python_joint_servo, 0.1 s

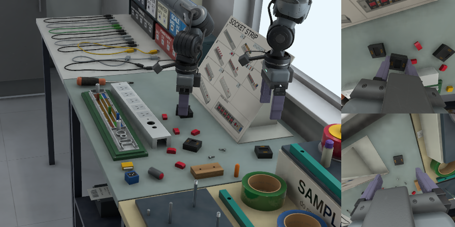R joints 73 27 -106 84 -65 -12 160, 472 -155 153, 0 0 -100, -24 -97 0, 94. L joints 39 24 -84 91 -70 -45 122, 312 79 59, 0 0 -100, -41 -91 0, 43. Torso joints 639. Base. Camera -280 -1317 786, 33 83 -44, 94 -34 5
right.servo_j([1.282, 0.474, -1.857, 1.469, -1.128, -0.212, 2.799])
right.gripper.move(0.094)
left.servo_j([0.685, 0.420, -1.473, 1.583, -1.220, -0.793, 2.121])
left.gripper.move(0.043)
torso.move(0.639)
base.move(0.000, 0.000, 0.000)

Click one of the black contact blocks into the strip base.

right.servo_j([1.214, 0.428, -1.912, 1.349, -1.017, -0.215, 2.730])
right.gripper.move(0.064)
left.servo_j([0.681, 0.500, -1.539, 1.767, -1.252, -0.824, 1.998])
left.gripper.move(0.033)
torso.move(0.637)
